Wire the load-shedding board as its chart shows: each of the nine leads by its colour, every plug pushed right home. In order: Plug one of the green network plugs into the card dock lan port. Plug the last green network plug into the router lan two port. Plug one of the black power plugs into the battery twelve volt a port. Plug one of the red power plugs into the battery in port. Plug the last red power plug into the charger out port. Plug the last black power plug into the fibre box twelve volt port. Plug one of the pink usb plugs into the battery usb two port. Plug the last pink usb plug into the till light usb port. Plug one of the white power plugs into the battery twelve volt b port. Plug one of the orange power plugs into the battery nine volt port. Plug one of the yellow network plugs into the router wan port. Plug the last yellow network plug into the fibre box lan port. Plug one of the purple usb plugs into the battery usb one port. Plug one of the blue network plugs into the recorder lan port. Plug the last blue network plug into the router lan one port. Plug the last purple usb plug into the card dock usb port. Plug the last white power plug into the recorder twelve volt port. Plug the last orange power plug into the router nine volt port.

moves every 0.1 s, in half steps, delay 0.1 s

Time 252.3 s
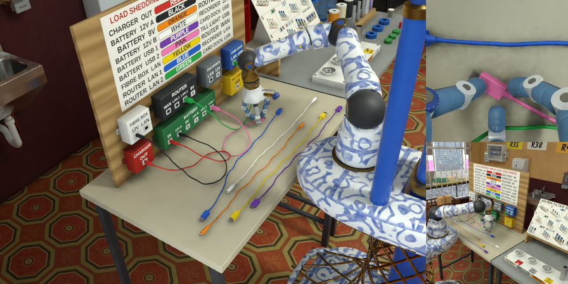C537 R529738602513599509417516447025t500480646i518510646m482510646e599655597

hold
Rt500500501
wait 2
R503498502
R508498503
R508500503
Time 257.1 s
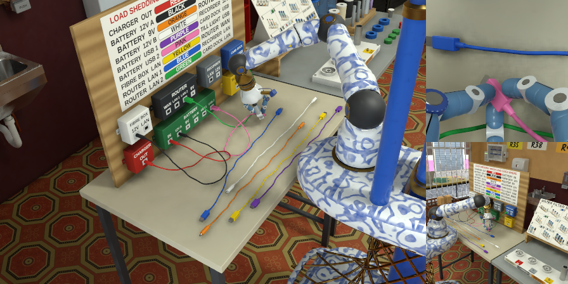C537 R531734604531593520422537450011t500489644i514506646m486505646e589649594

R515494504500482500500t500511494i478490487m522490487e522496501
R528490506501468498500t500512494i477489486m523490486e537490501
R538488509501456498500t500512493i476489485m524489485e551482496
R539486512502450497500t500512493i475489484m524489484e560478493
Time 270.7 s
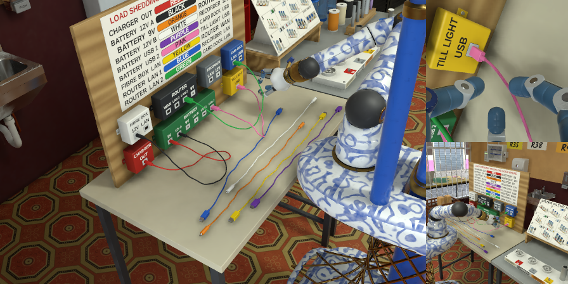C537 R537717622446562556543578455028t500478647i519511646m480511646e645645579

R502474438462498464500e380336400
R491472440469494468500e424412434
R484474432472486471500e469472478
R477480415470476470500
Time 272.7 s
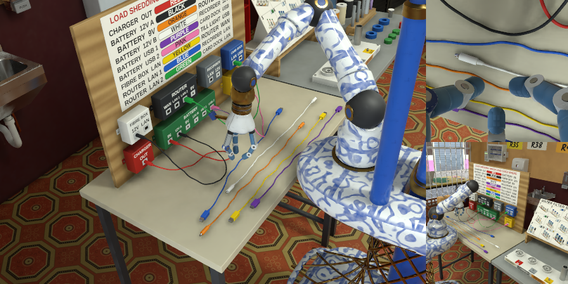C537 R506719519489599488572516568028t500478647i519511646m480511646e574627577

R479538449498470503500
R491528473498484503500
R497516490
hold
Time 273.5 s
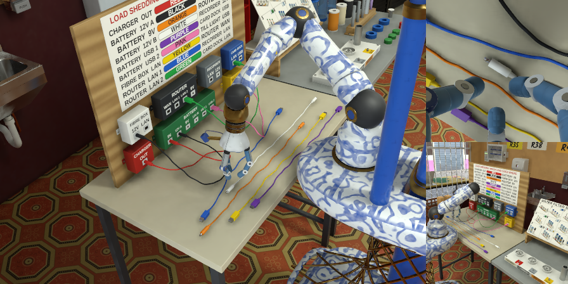C537 R502726510490598484557519580028t500478647i519511646m480511646e560635575

hold
hold
R500502500t500504500i497498500m504498500
R498506499t500510496i488493494m512493495
R497508500t500502500i499499500m501500500
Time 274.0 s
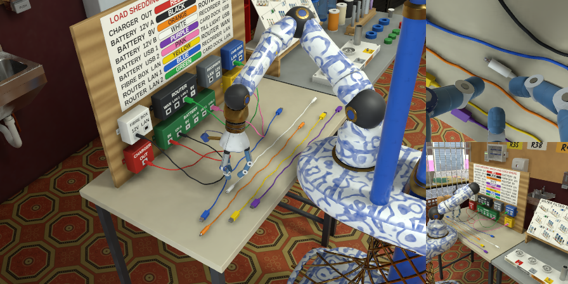C537 R502727510490598484557519580027t500478647i518511647m481511646e560635575

R496508502502498501500t500505498i494496497m506497497
R496510502t500514493i483490489m517490489
R497510500t500502499i498499499m502499499
R497510500t500508496i489494494m511494494
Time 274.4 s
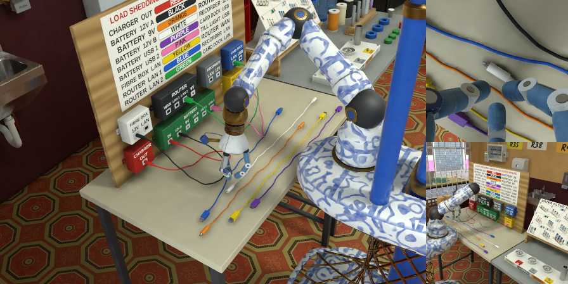C537 R502729510489598485556519581008t500487644i510505643m490506643e559636575

R499510502t500491505i510506506m491506506
R497510500
R497510500i509506505
R496508502
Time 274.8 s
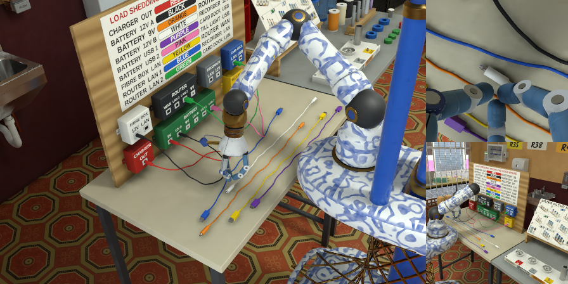C537 R501731510489598485556519581011t500485645i511506644m489506644e558637575

R496508502502500501500
R497510500
R500510500
R500508500e498510503
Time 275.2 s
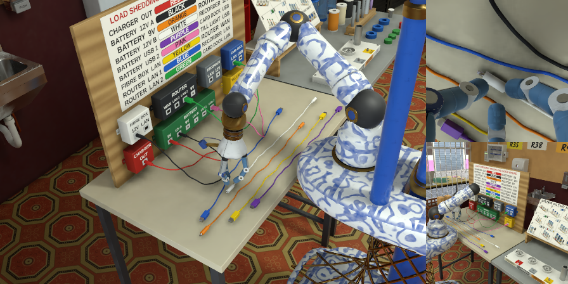C537 R500733510489598485556518581019t500482647i515509646m485509646e556637575

R500508500
R500506500
R501506498
R503506500
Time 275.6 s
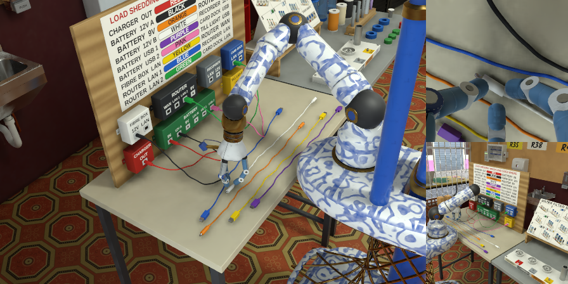C537 R500735510489598485556518581019t500482647i515509646m485509646e556639575

R503504500
R501504498
R501504498
R501504498
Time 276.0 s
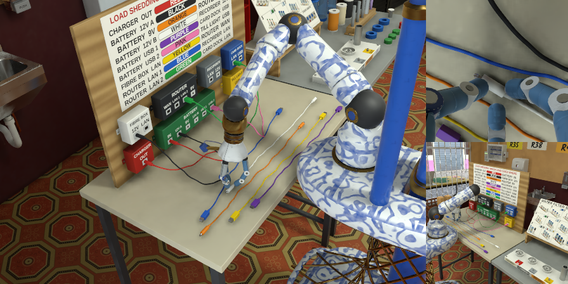C537 R500736510489598485556518581019t500482647i515509646m485509646e555639575

R503504500
R501506498
R501506498
hold
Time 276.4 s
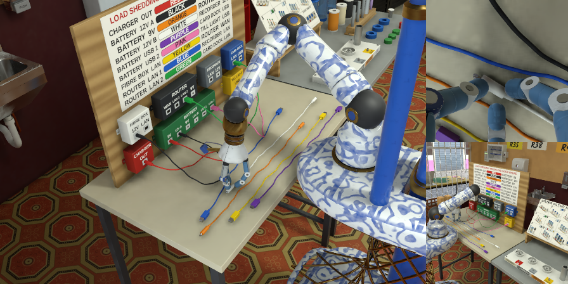C537 R501737510489598485556518581019t500482647i515509646m485509646e555640575

R502504501
R500500500
hold
hold
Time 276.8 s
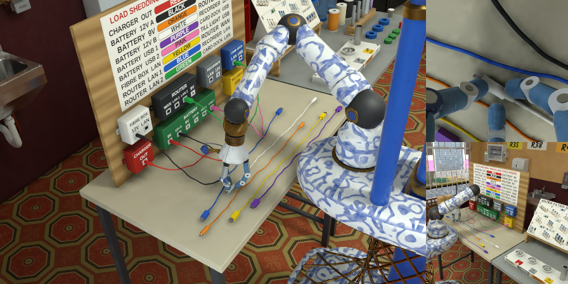C537 R501738510489598485556519581020t500482647i515509646m485509646e555640575

hold
hold
hold
R498500499
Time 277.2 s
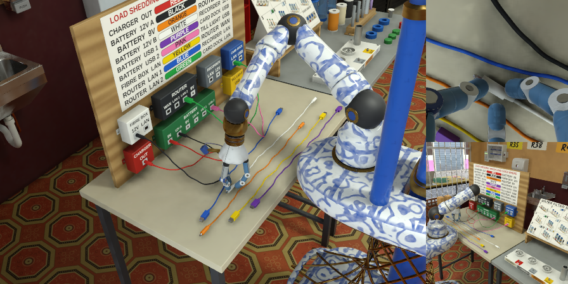C537 R501738510489598485556518581020t500482647i515509646m485509646e555640575

R496500495
R496500495
R498502496
R498506499
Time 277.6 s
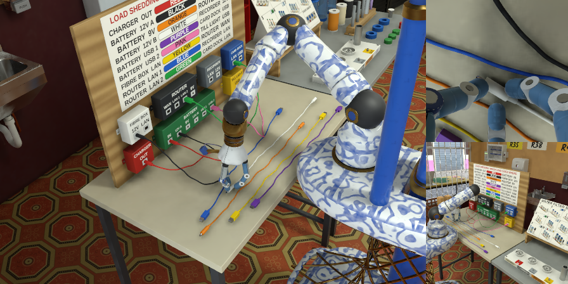C537 R500738509489598485556518581019t500482647i515509646m485509646e554640574

R498508499
R500508497
R500508497
R498508499
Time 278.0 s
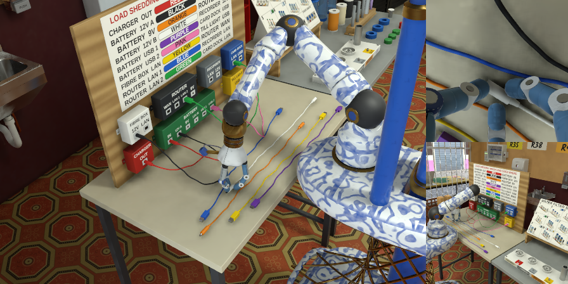C537 R500739508489598485556519581019t500483646i515509646m485509646e553640574

R498508499t500498501
hold
R500508500t500497502
R500508500
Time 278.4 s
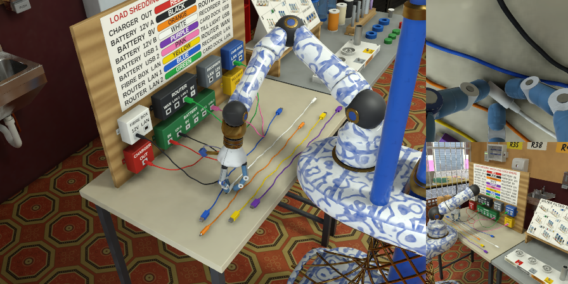C537 R500739508488598485556519581019t500483646i515509646m485509646e553641574

hold
hold
R500506500i498499500m502499500
Rt500499500i496498500m504498500
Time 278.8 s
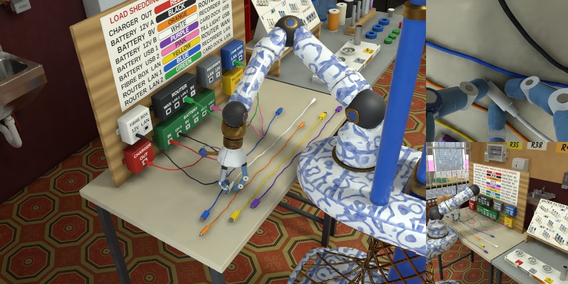C537 R499739507488598485556519581019t500482646i515509646m485509646e552641574

R500506500500502500500
R500506500497502500500i496498500m504498500
R500504503492500504500t500498501i500499500m504498500
R500504503490500507500t500499501i498499499m501499499
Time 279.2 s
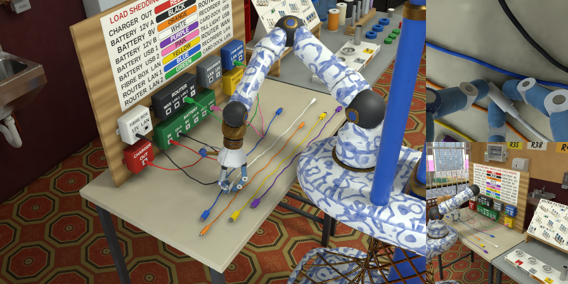C537 R499739507488598484556520580015t500483645i513507647m488507647e553641574

R500502503488500509500t500502499i495497497m505497497
R500500503488500509500t500504498i493497496m506497496
R502494501t500505498i492496496m507497496
R502486501t500505498i492496496m508497496
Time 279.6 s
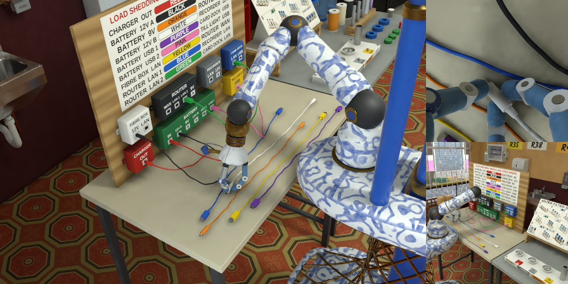C537 R499739508482595475555530578013t500483645i512506646m489506646e557643579

R500478500t500505499i491495496m509497496
R500476500t500504499i490495495m510496495
R500484500t500502499i491496495m509498496
Rt500501499i492497496m507499497
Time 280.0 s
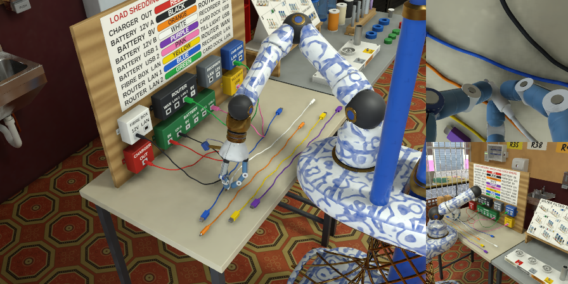C537 R499735508481595475554531578010t500486645i512506646m489505645e560641579

hold
Ri493498497
hold
hold
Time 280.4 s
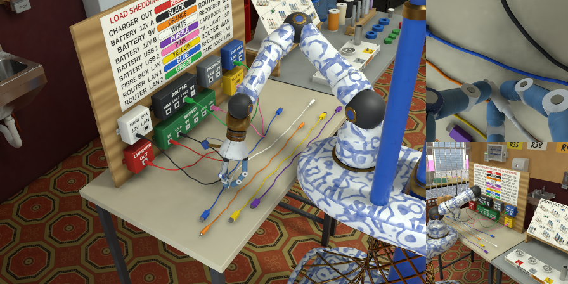C537 R499734508481595475554531578010t500485644i511505646m489505645e560641579

Ri492498497
Rt500501500m507500497
Ri492497496
R500498503500504500500t500505498i487495493m512497494
